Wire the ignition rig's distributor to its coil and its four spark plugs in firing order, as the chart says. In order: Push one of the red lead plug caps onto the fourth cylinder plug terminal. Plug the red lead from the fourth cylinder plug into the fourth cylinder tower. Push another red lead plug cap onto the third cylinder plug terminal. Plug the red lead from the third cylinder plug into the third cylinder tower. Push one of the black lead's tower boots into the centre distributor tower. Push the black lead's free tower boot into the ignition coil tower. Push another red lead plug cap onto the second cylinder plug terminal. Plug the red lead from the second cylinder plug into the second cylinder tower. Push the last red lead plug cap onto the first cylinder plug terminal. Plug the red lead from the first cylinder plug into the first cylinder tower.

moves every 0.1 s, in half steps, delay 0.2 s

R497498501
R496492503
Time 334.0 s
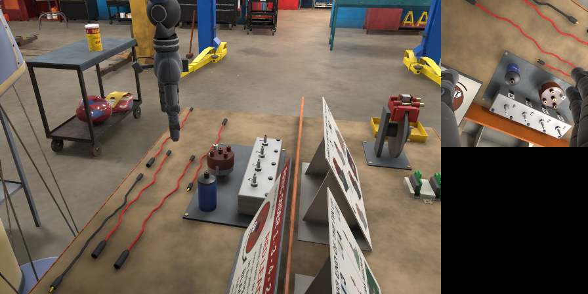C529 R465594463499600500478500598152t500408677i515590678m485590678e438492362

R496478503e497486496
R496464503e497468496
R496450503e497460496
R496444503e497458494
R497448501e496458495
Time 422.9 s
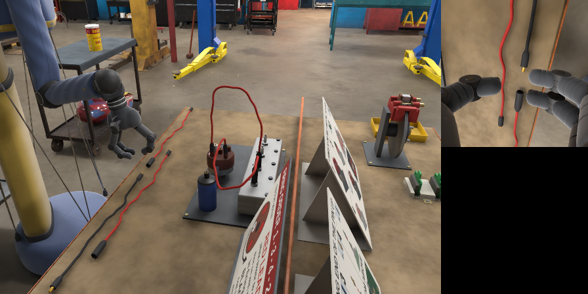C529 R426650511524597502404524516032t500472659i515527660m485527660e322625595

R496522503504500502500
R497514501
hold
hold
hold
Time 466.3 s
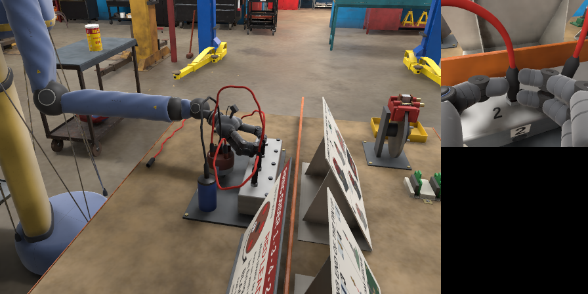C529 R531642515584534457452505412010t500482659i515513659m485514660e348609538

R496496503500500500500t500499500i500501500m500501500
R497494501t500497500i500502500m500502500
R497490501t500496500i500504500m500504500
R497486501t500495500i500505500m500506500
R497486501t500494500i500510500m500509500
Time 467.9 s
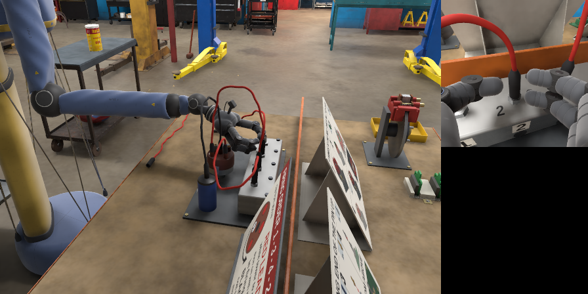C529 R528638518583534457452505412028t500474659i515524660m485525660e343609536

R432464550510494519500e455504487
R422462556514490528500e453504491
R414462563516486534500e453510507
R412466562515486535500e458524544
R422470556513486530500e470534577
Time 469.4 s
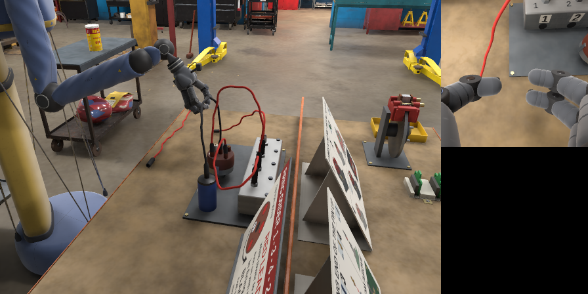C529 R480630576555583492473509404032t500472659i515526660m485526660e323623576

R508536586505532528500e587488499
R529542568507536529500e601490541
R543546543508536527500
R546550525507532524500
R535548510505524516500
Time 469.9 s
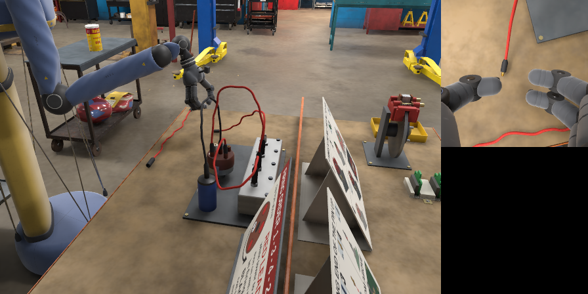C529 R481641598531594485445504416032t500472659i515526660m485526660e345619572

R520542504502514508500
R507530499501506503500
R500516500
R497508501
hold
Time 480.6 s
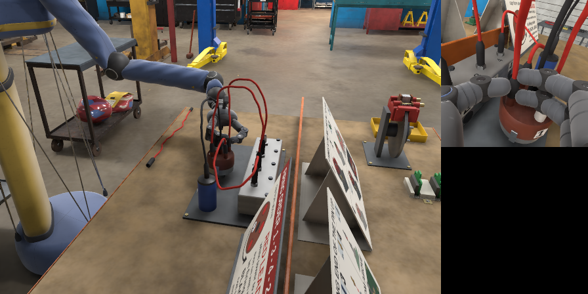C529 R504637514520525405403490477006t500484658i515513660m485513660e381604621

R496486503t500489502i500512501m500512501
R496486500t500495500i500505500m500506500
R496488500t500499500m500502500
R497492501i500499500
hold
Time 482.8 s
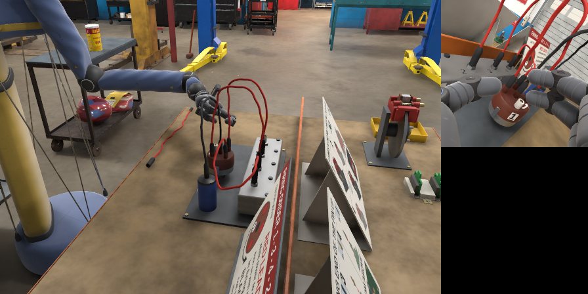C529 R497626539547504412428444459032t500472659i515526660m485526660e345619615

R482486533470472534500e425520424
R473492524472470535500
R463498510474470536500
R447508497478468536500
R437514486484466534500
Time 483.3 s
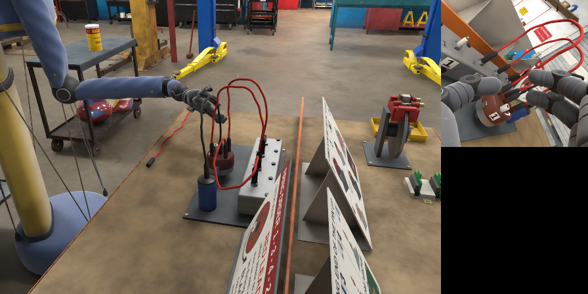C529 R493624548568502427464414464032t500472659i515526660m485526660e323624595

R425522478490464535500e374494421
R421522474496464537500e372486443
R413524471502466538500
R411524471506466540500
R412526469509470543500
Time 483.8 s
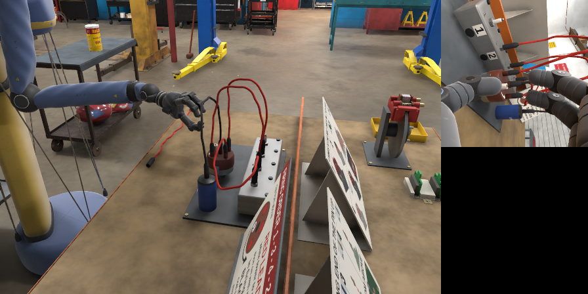C529 R474631544584522450506405469032t500472659i515526660m485527660e290622574

R416524471507476547500
R426520474500482550500
R433518477497488553500
R443516483494492554500e517478430
R451514485491494554500
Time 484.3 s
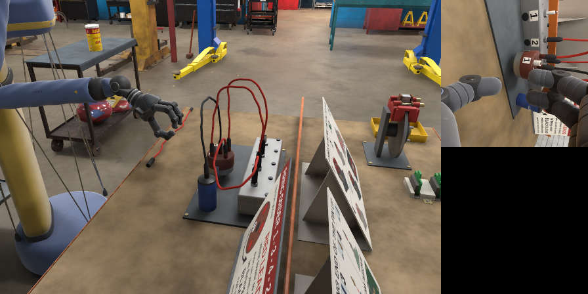C529 R452639537575559469552419472032t500472659i515526660m485527660e274611546

R457512486490496556500
R461512488489500555500
R465510490489500555500
R465510488490500556500
R470512493495502552500
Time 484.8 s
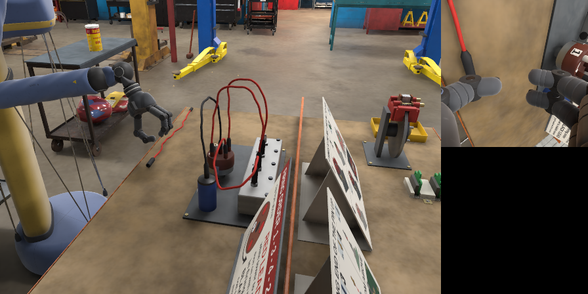C529 R438645533541584465585451482032t500472659i515526660m485527660e288605526

R476516494494502545500
R483526498496502532500
R490530497499502520500
R495526497500502509500
R496518498
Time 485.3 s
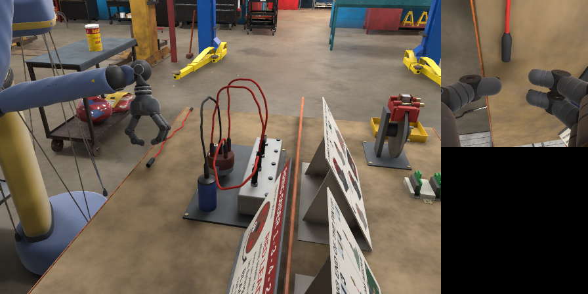C529 R430652531507591460598486485032t500472659i515526660m485527660e300609528

R497508501
R499500502
hold
hold
R500508504502502505500
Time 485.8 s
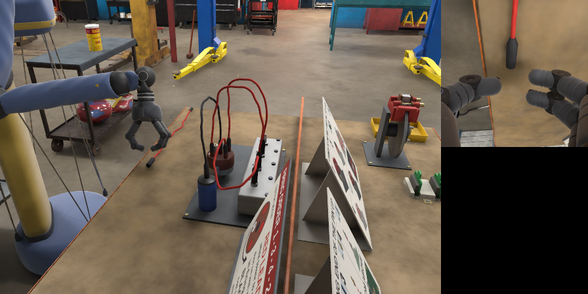C529 R430656531504591460598488484032t500472659i515526660m485527660e301609528

R500520509504502509500
R501532514508502511500
R502542517510502515500
R502540513506502510500
R499532506503500504500
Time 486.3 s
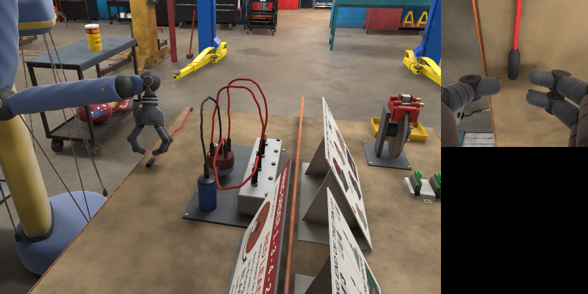C529 R431663533495593465598498482032t500472659i515526660m485527660e305614538

R497520501
R497512501500500500500
R497504501
hold
hold
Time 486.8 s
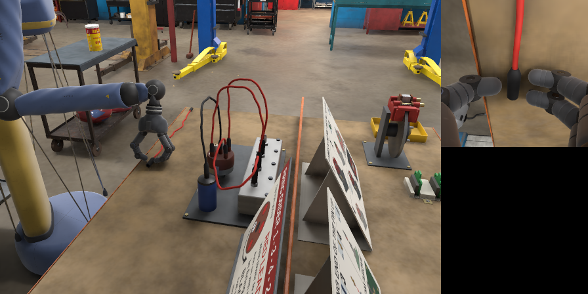C529 R431669534493594466598501482032t500472659i515526660m485527660e306614540

hold
R497500501
hold
R497502501
Rt500506500i500496501m500495500
Ri500496501
Ri500496501m500495500
Rt500503500i500496501m500495500
Rt500502500i500496501m500495500
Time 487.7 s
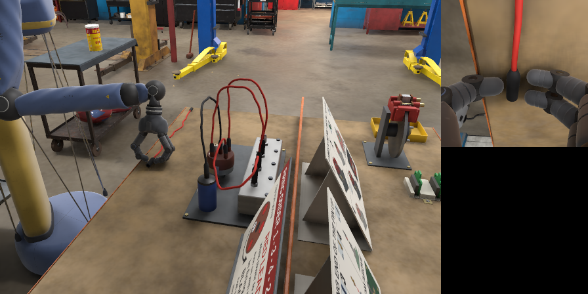C529 R431670534494594466598500482023t500477659i515523659m485523660e306615540

Rt500502500i500496501m500495500
Rt500503500i500496501m500495500
Rt500504500i500496501m500495500
Rt500504500i500496501m500495500
Rt500499500i500501501m500495500
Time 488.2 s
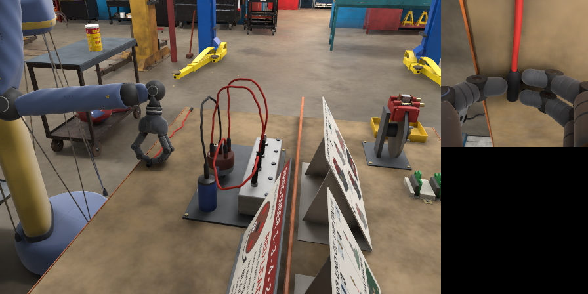C529 R431670534494594466598500482014t500480659i515517659m485516660e306615540

Rt500505496i500497498m500495497
R496502500t500511493i500492496m500491494
Rt500516490i500488494m500488492
Rm500487492
Rt500517491i500489495m500485492
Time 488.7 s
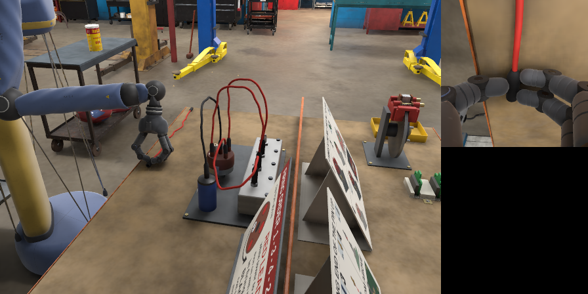C529 R431670534493594466598500482010t500482658i515515658m485514660e306614540

hold
hold
R497490501
R497482501
R502470501501502494500t500515491i500490496m500486492
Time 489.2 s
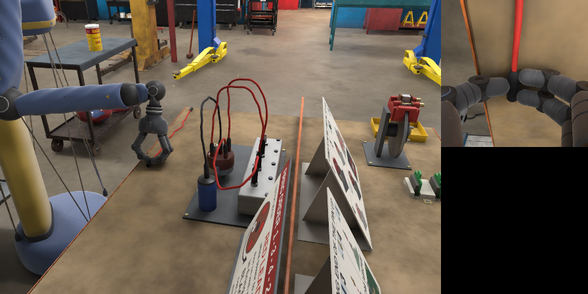C529 R431670534493594466598500482010t500482659i515514658m485514661e306614540

R504458502502506488500t500511493i500493498m500488494
R509444505502512479500i500493497
R517432507502516467500
R523426508503520461500t500512492i500492496m500488493
R531426510503524456500t500514491i500491495m500487492
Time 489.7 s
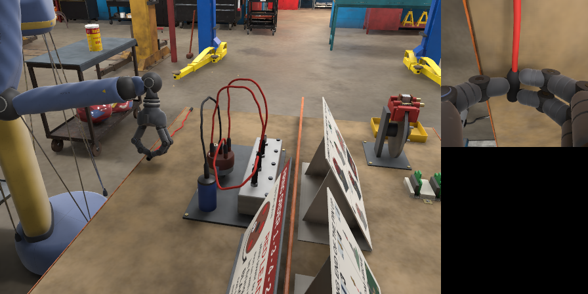C529 R433659534503595468596488475010t500482659i515515659m485514661e302614540

R544434515502528454500t500515490i500489494m500485491
R557440517502530454500t500516490
R561452517503528461500
R561460517502524467500e546462423
R560466519504524468500e554454420
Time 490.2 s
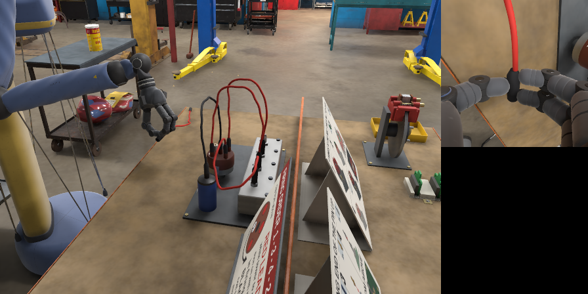C529 R446641538533588465575453452009t500482659i515514659m485514661e304607525

R556466519505522469500e557452428
R553468519505520473500e560454439
R555466520506520472500e566452445
R562464520511522467500
R570462522518522462500
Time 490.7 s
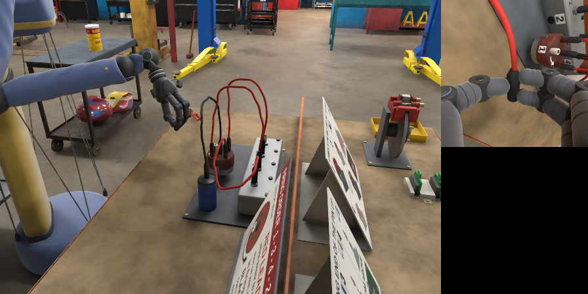C529 R463632542548577459546438437009t500482659i515514659m485514661e325588498

R568462521524520460500e540492501
R563466518527516458500
R563474509530514457500e469552545
R557486499534512457500e437582571
R554492493536508458500e425582576
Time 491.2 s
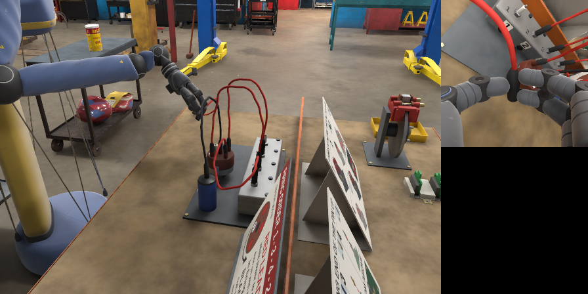C529 R482623546566565462510442419009t500482659i515514659m485514661e337582495

R550498488536506458500e429572573
R549502485538506459500e442562571
R549504485539504462500e456554569
R556502485536504467500e477552576
R566502483531504471500
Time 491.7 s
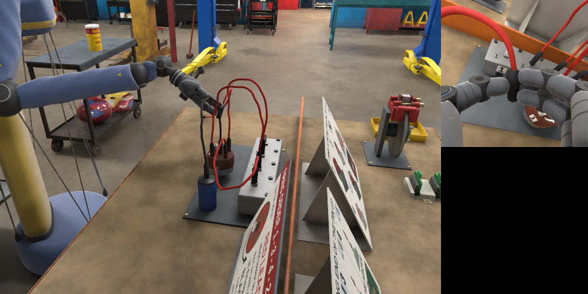C529 R499622544584549475486475404009t500482659i515514659m485514661e323601514

R581500480522502480500
R591502479514500487500e568506525
R593504479i500490495m500484490e579496518
R580508482e577492514
R559510487e561494513
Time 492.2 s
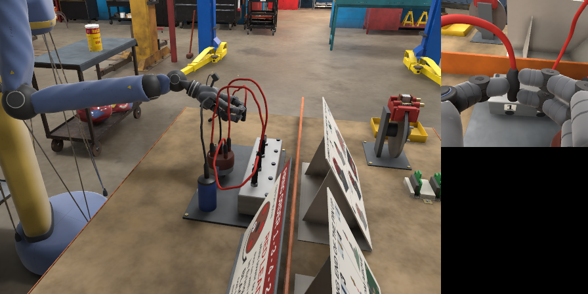C529 R521623540592536482481500402009t500482659i515514659m485514661e336606526

R541514490e543496512
R523512494e529496509
R513506498
Rt500515491i500491496m500485491
Rt500512492i500494497m500487492
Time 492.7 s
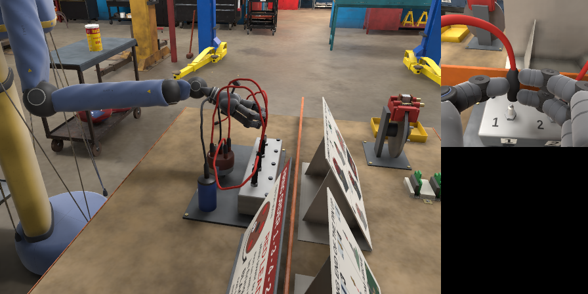C529 R535626537592536483481500402009t500482659i515514659m485514661e346605529

Rt500511493
hold
hold
hold
hold
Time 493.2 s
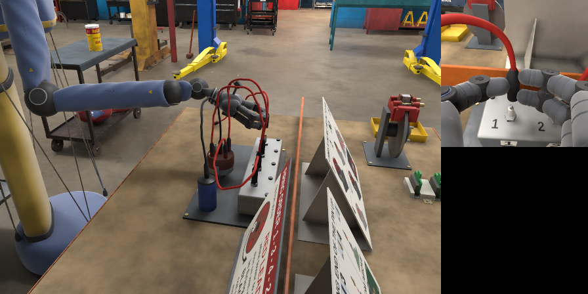C529 R536627537592536483482500402009t500482659i515514659m485514661e346605529

R497498501
hold
hold
hold
hold
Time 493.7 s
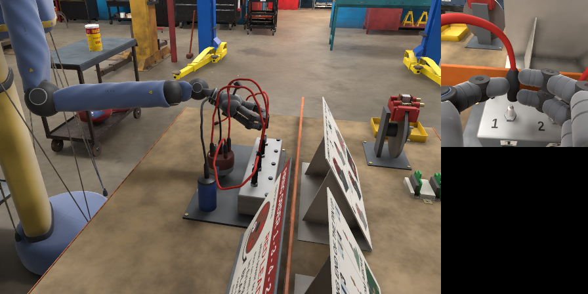C529 R536627536592536483482500402009t500482659i515514659m485514661e346605529

R495500502501500498500
R495506502502500496500
R492512502503500495500
R492516502503500495500
R496516503
R499514502501500498500
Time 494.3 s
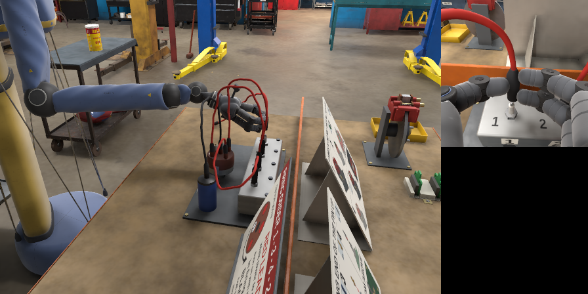C529 R535630537593534483482502402009t500482659i515514659m485514661e344606530

R499512502
R500512500e508500502
R500512500e509498500
R497514501e507500504
R497518501e506502506
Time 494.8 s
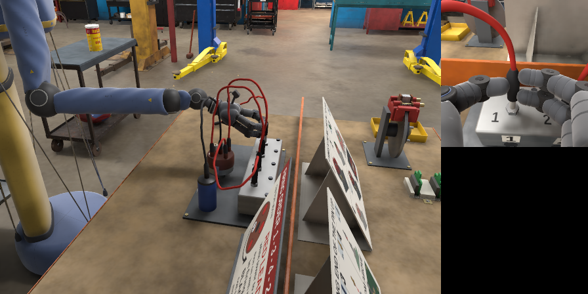C529 R536635537593533484482503402009t500482659i515514659m485514661e345607532

R496522500t500512493i500494498e506502506
R495520502t500514491i500493497m500486491e505502507
R495518502t500516490i500491496m500485490e505502507
R497518501m500484490e506502506
R497520501e506502506
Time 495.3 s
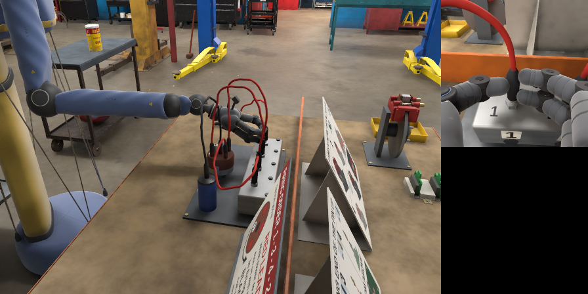C529 R536640537593532484482503402009t500482659i515514659m485514660e345607533

R495520502e504502505
R495514502e503500504
R495512502e504500502
Re504500502
hold
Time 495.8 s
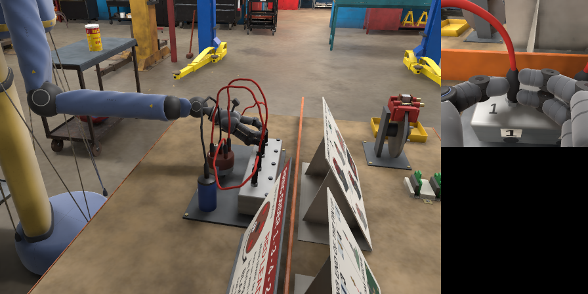C529 R536641537593532484482503402009t500482659i515514659m485514660e345607534

hold
R495514502
R495516502t500516489i500489494m500486492
hold
R495518502
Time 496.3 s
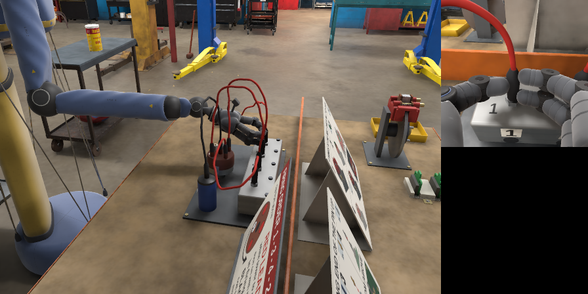C529 R536642537593532484482503402009t500482659i515514659m485514660e345607534

hold
R495520502
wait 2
R495508502t500509495i500494497m500493496
R495500502t500501500i500499500m500499500
R495496502t500498500i500501500m500501500
R496494503t500497500i500503500m500503500
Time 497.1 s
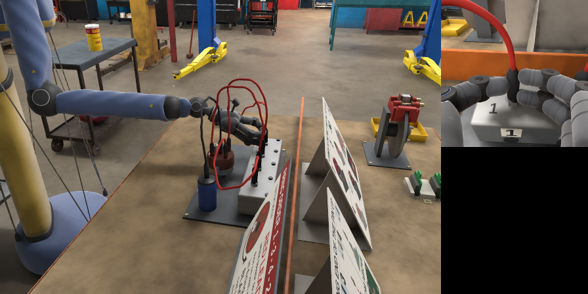C529 R536642537593533484482503402009t500482659i515514659m485514660e345608534

R497490501t500496500i500504500m500505500
R497486501t500492499i500509500m500509500
R496486503t500494499i500508501m500508500
R496488503
R497492501t500499500
